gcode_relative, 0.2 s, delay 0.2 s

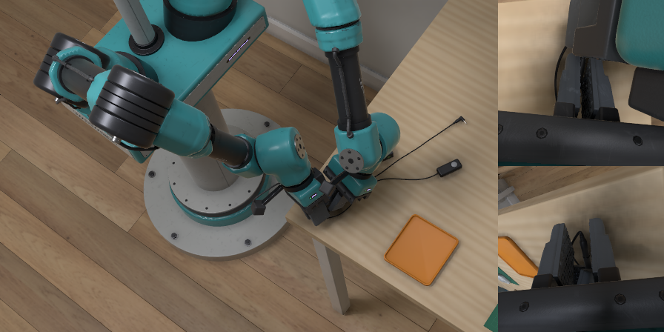R 578 -103 25, 44 -11 -89, -87 20 -45, 19. L 593 -60 30, -15 -58 -80, -97 23 1, 7. Camera 1075 -493 1539, -40 23 -89, 75 64 -17

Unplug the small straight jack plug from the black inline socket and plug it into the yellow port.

T1 G91 G1 X-0.2 Y0.8 Z0.0 A0.0 B0.0 C0.0 S0.0
T2 G91 G1 X0.0 Y0.0 Z0.0 A0.0 B0.0 C0.0 S0.0
